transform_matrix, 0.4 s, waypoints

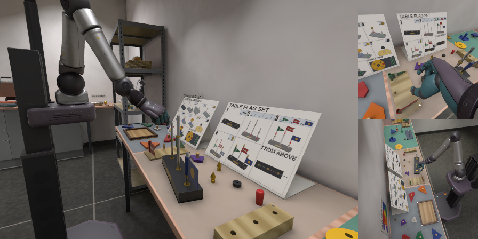R 389 -308 176, 42 30 -86, 58 -82 0, 25, tips 15 19 124, 15 74 126, 7 44 74, -10 40 66, -22 39 60. Base. Camera -15 -1025 353, 57 80 -19, 82 -58 0
matrix: 0.700 0.578 0.419 0.389 0.495 -0.816 0.299 -0.308 0.514 -0.002 -0.858 0.176; gripper: 0.025; thumb: 0.015 0.019 0.124; index: 0.015 0.074 0.126; middle: 0.007 0.044 0.074; ring: -0.010 0.040 0.066; little: -0.022 0.039 0.060
base: 0.000 0.000 0.000

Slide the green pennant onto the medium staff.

matrix: 0.662 0.634 0.400 0.523 0.542 -0.774 0.329 -0.246 0.518 -0.001 -0.855 0.104; gripper: 0.026; index: 0.015 0.075 0.125; little: -0.021 0.039 0.060
